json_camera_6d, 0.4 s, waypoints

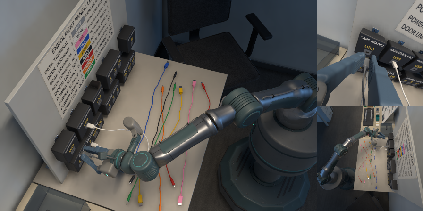R -252 163 1174, -84 -11 53, 37 -83 41, 14. Base. Camera 1254, -1 -57 -82
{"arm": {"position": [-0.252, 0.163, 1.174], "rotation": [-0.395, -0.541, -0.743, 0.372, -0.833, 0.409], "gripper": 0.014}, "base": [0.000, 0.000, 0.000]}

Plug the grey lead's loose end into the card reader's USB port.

{"arm": {"position": [-0.264, 0.166, 1.186], "rotation": [-0.388, -0.528, -0.755, 0.360, -0.841, 0.403], "gripper": 0.000}, "base": [0.000, 0.000, 0.000]}
